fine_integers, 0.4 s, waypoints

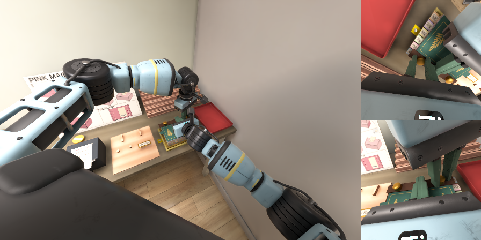R 583 200 73, 63 69 -36, 74 -67 2, 0. L 617 168 75, 1 0 -100, -94 34 -1, 21. Base. Head 22 47. Camera 196 28 516, 64 26 -73, 37 -93 0
58297,20021,7341,-20770,-9345,-14344,0,61736,16819,7550,-18061,25642,-56,2102,0,0,0,3821,8200

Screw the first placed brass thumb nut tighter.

58495,19493,3839,-21643,-9522,-13603,0,61718,17168,5594,-18085,25683,154,4,-1,-7,-1,3800,8198
